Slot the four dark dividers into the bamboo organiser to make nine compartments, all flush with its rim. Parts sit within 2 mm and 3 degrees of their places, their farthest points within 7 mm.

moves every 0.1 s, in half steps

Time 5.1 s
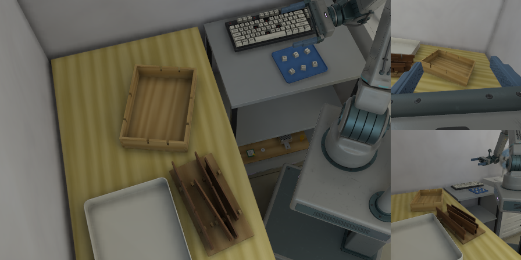C562 R559791492403507477476475594110e620711461

R500500500500500500460
R494502491500496498460
R487508474499490496460
R474516452498482492460
R464524430500474490460
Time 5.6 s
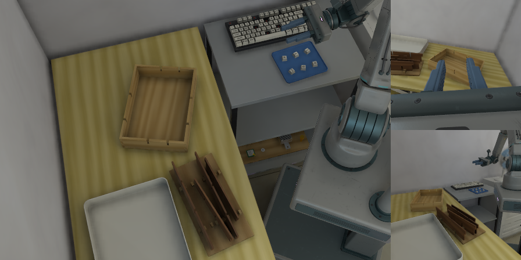C562 R555793485406511468466477591023e618711461

R456528415501468485477
R453530407501464484500
R453532405503464483500
R453534405505464485500
R453534405505462485500
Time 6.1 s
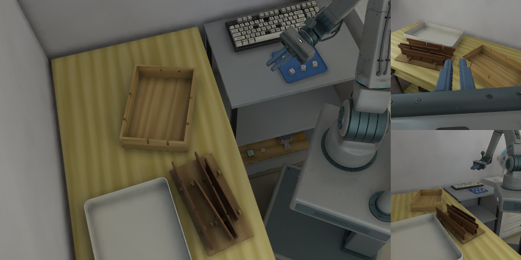C562 R543802460423524441436481575011e607709460

R453532405505462485500e453500501
R453532407507462484500e451500502
R455532407509462486500
R455532407510462488500
R457534409510462488500
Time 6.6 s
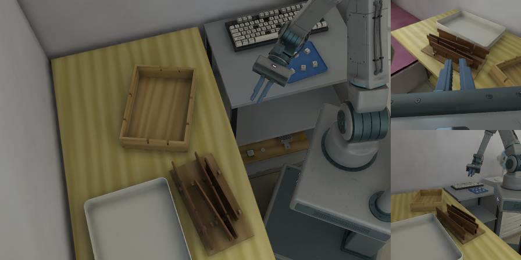C562 R531810435452537420412487546011e593709461

R458532411512462487500
R456532413512462489500
R456532411512462489500
R456532413515462491500
R456532413515462493500
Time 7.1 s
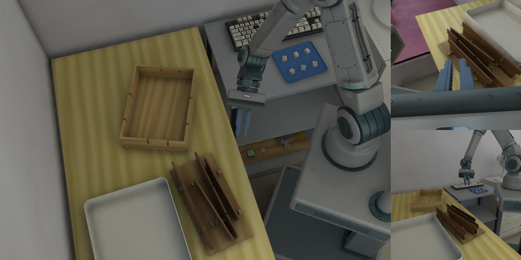C562 R520818413483549414401492515011e572713458

R456532415515462493500
R455532417515462495500
R455530415516462497500
R456532415516462497500e415530452
R455532417518462496500e417532443
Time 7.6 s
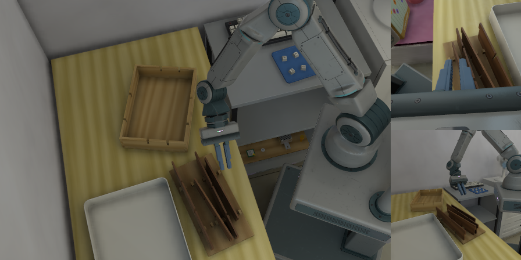C562 R507828388519562424403498475011e548719448

R462536430514466499500
R471544449510474500500
R484548471506486501500
R494548489
R500544500
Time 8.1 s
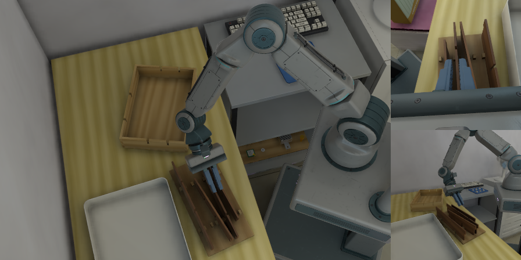C562 R502840378531567432409500459011e533729439

R500538502
R500524500
R500510500
hold
R500500502
hold
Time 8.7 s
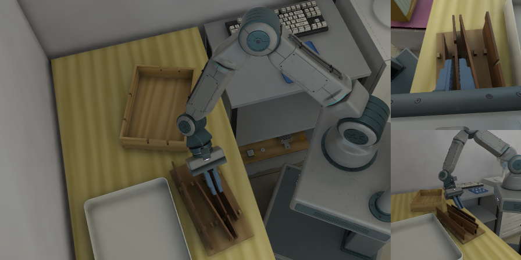C562 R502844378530567432409500460011e530733440

R500504500
R500510498
R502516498
R502518498
R502518498502500502500
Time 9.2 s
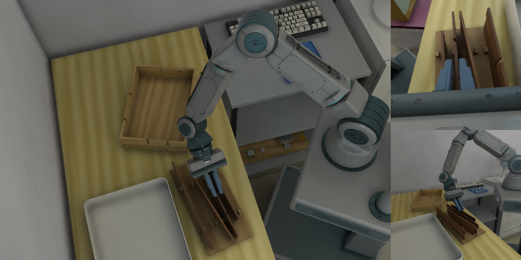C562 R502847378530567432408500460011e529735441

R502518498
R502520498
R502522498
R500522500
R500520500
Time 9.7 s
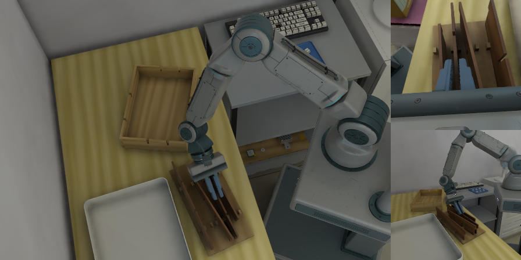C562 R502853378530568433408500460011e526739441

R500514500
hold
hold
R500500500500500500489
hold
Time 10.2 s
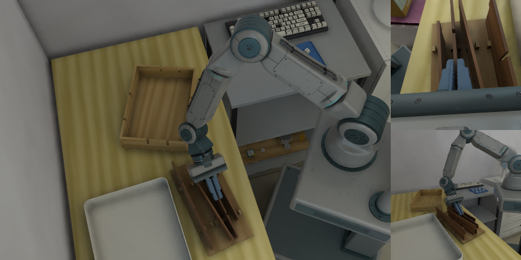C562 R502854378530568433409500460005e526740441

hold
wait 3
R500484500
R500464500
R500438500
R500420500
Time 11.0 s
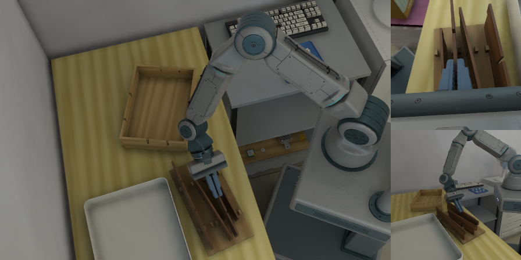C562 R502847378529568433408500460005e529735440

R497410505
R492414512498502500500
R473442540498510500500
R457474570500518498500
R446494586500522498500
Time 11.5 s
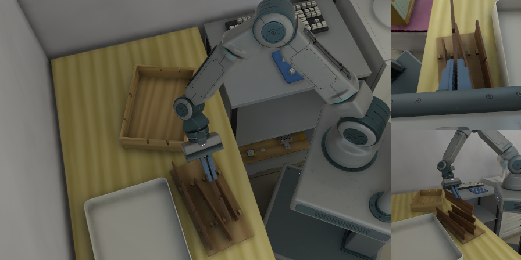C562 R498830383526568431407500464005e538724440

R442500589500522500500
R444502589500522500500e503524544
R444504589500522500500e502526542
R444504589500522500500
R444502589500522500500
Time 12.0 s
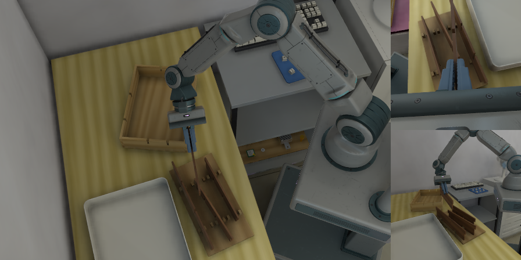C562 R482830409511567427401500486005e539730450

R444502589500524500500
R442502589500524502500
R444504589500522502500
R444504589500522500500
R444502589500522500500
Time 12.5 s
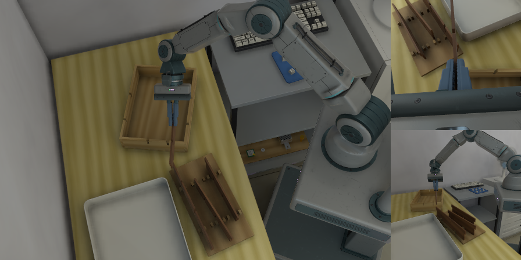C562 R466831433495567426400500507005e537739458

R442502589500522500500
R444502589500522502500
R444504589500522502500
R449506582500522500500
R455512570500518500500
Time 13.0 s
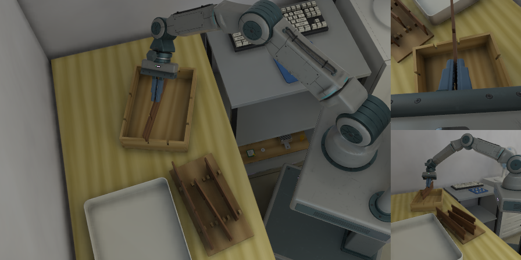C562 R452832457481567428404500526005e534753464

R470520545500512500500
R487526519
R497518505
hold
hold
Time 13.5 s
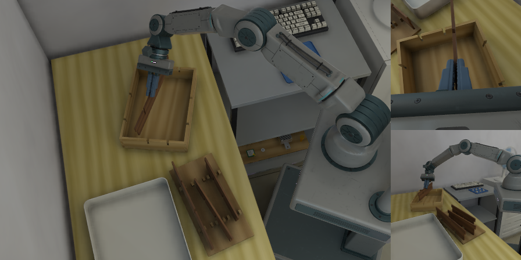C562 R448836463477567429405500532005e532761466

hold
hold
R500510500502502502500
R500520502
R500528502502498500500
R500530502500494500500
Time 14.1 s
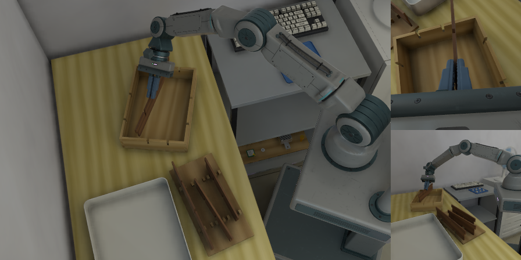C562 R448840463476568430405499532005e531762466

R502532498500484500500
R504530499500474500500
R502528500500474500500
R502526498500480500500
R504526499500488500500
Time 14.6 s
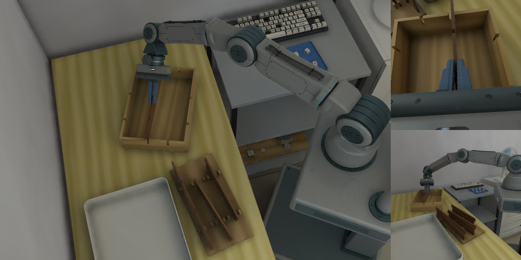C562 R448847463488568427401499515005e526778464

R502526500
R500528500
R500528500
R500526500
R500520500
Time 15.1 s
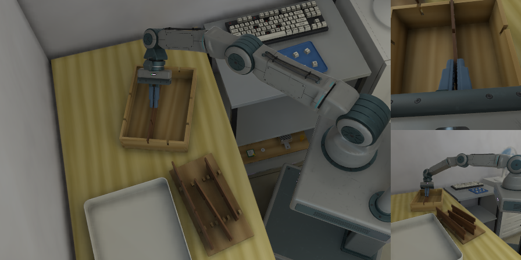C562 R448855463491568427401500512005e525786464

hold
R500510500
hold
hold
R500508500500500500510
R500506500
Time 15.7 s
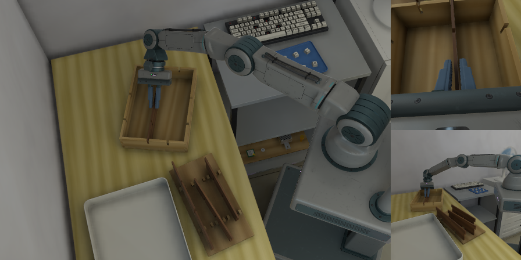C562 R448855463491568427401499512012e525786464

hold
hold
hold
hold
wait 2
R500482500
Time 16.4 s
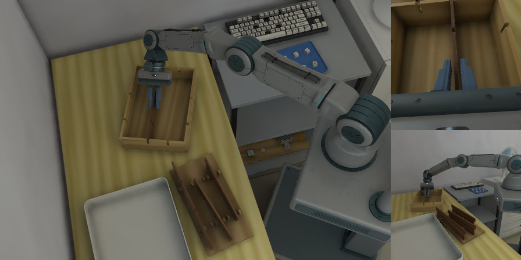C562 R448855463491568427401499512015e525786464

R500464498
R499442496502502500500
R496434491502508500500
R485448474506524499500
R475472456512542498500
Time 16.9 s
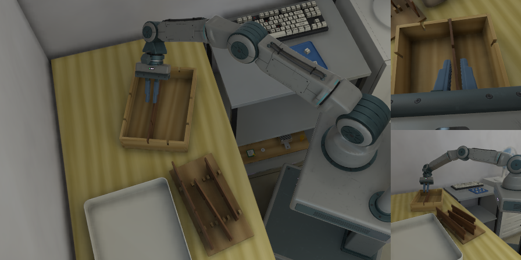C562 R448843461488568428401499516015e527769464

R470486443515550495500
R472492440515554493500
R472496442515554491500
R475496444515554491500
R475494444513554491500
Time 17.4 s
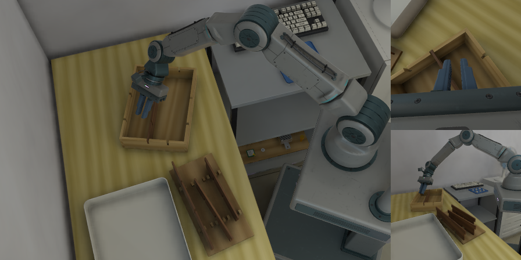C562 R439840445461579452422500563015e530742451

R478494443510556490500
R484496442508556490500
R490496439507556493500
R498498439505556495500
R506498438503556495500
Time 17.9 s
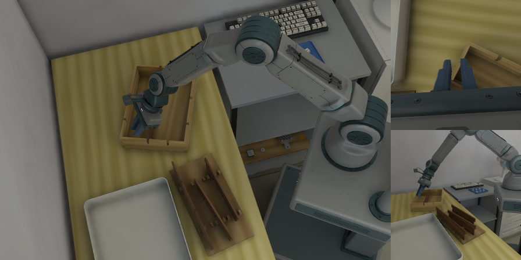C562 R436839430451584478459500591015e528730429

R516498436502556498500
R523498432500556502500
R532502435501556506500
R538504435502556508500
R546502434502554510500
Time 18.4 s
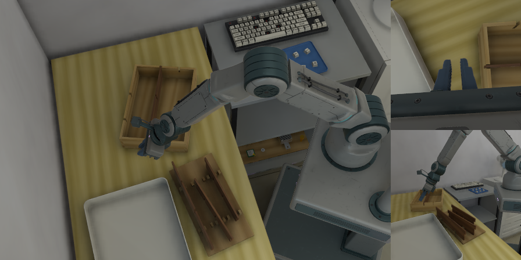C562 R443840411445583508515500599015e531723399

R554502432505554513500
R562504435507554515500
R566508434509554516500
R571510435511554516500e531516410
R573508436511554514500e527518423
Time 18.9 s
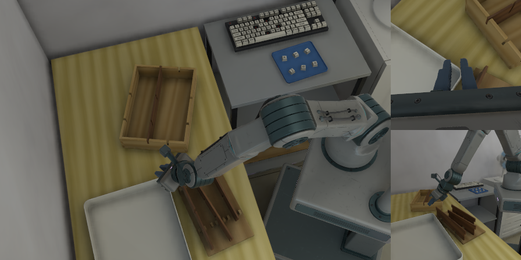C562 R459841394446574540560500580015e540724369

R575506434513552512500
R575508434515552511500
R567510440514548509500
R559514447513542505500
R538522468509528504500
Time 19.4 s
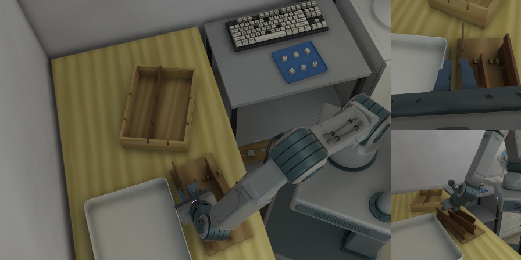C562 R478843378464563569589500546015e543732354

R520526486504512501500
R505518497
hold
hold
hold
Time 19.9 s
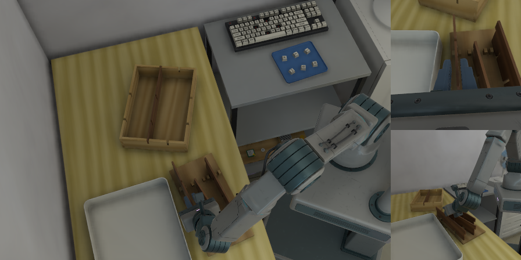C562 R480847376468561572591500541015e542736351

R498508502498502500500
R501518504496502503500
R501528504
R500530502
R500528500
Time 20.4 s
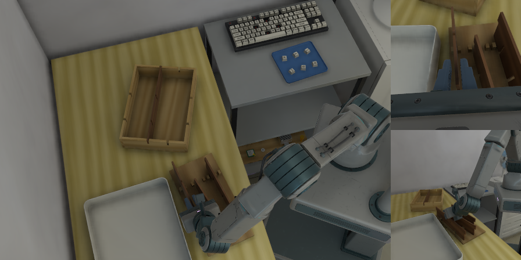C562 R480853376468562572592501540015e541740349

R500522500
R500514500
R500504500
hold
R500498502500500500486
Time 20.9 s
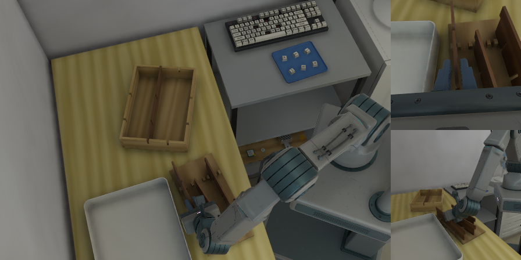C562 R480855376468562572592501540015e540742349

R500500500
hold
hold
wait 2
R500484500
R500464500
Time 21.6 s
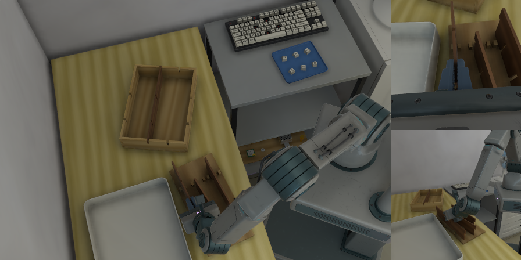C562 R480854376468562572592501540005e540741349

R500436502
R500418502
R499406504500498498500
R495408513498492498500
R481432536491474496500
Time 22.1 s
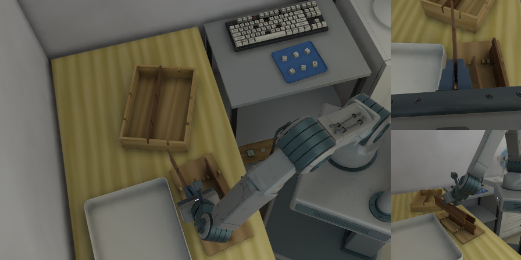C562 R479831378465564569589501545005e547725358

R469458557488458492500
R465474568485450489500
R465478570485448489500
R467480570487446486500
R467480570489446486500e514466569
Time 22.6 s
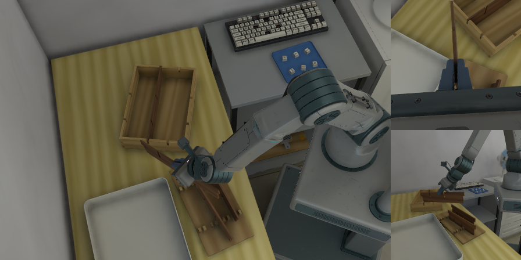C562 R470824396447575539559500581005e553710377

R467480570489448486500e509474564
R471482567491448487500e501482567
R476486564496452489500e494486585
R481490557498456490500e493490595
R482492553497460495500e493494597
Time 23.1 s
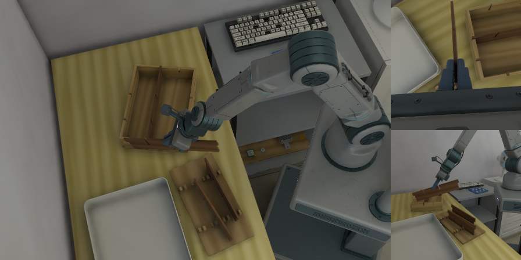C562 R464821411444582513523500597005e552706397

R487496547497462496500e495500597
R491498547500464498500e499504588
R492498551500460500500
R491502559500454502500
R493506567499448504500
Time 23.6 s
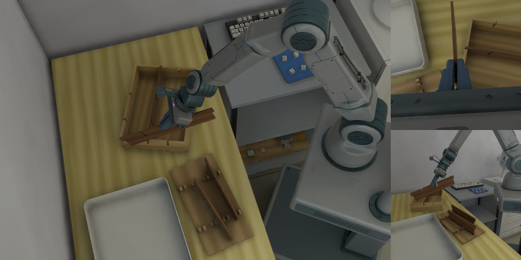C562 R460821426445583489481500598005e552707421

R496510570497446507500
R502514571496446509500
R505518568492446512500
R509520566491446514500
R511522565489446515500
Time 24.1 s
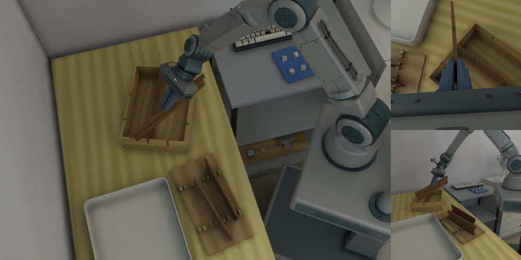C562 R461824443449577461440501580005e549717445

R513524563487448515500
R513526563486448513500
R514526560484448511500
R513526556485452509500
R511528547487462507500
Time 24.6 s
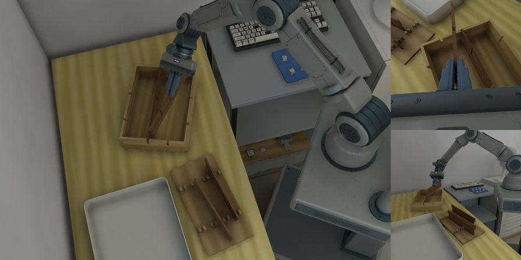C562 R465832461469564429408500540005e543739465

R507530527493476504500
R504530511496490501500
hold
R500506500500500500500
hold
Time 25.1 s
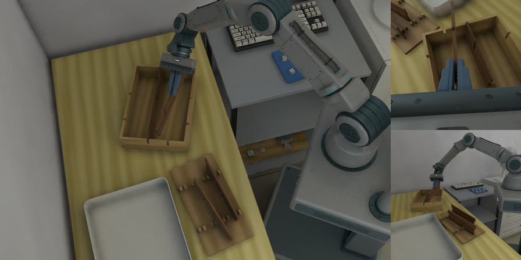C562 R465837464474561425405500533005e541749469

hold
R498508498
R495518497500498500500
R495526497500496500500
R500530498500492500500
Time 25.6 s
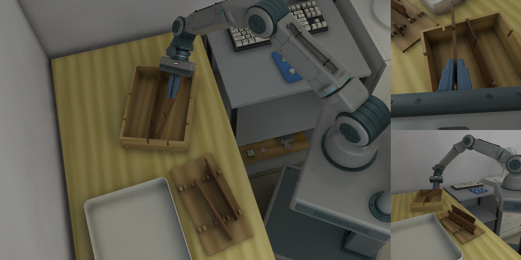C562 R465841463476561425405500531005e539752470

R502530500500484500500
R504530499500474500500
R502528500500474500500
R502526500500480500500
R502526500
